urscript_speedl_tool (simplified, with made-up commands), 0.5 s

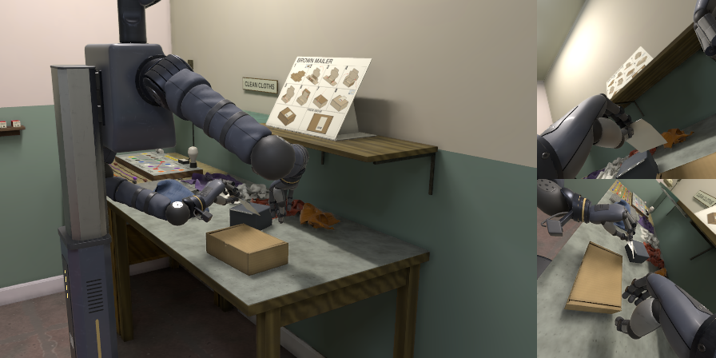R 30 481 1510, 1 100 0, -28 0 96, 36, tips 15 22 124, 21 73 125, 4 73 125, -12 73 122, -27 75 109. L -106 479 1702, 64 43 63, -30 90 -30, 0, tips 15 -42 123, 22 -52 125, 4 -55 125, -12 -51 121, -28 -50 110. Base. Camera 651, 0 24 97, 100 0 0

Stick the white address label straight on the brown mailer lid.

right: speedl(in_tool([0.001, 0.006, 0.002, 0.00, 0.00, -0.02]), a=5)
right: rq_move(159)
right: set_thumb([0.000, 0.000, 0.000])
right: set_index([0.000, 0.000, 0.000])
right: set_middle([0.000, 0.000, 0.000])
right: set_ring([0.000, 0.000, 0.000])
right: set_little([0.000, 0.000, 0.000])
left: speedl(in_tool([0.174, 0.077, -0.103, 0.15, 0.18, 0.09]), a=5)
left: rq_move(255)
left: set_thumb([0.002, 0.002, 0.001])
left: set_index([0.000, 0.000, 0.000])
left: set_middle([0.000, 0.000, 0.000])
left: set_ring([0.000, 0.000, 0.000])
left: set_little([0.000, 0.000, 0.000])
set_base([0.000, 0.000, 0.000])
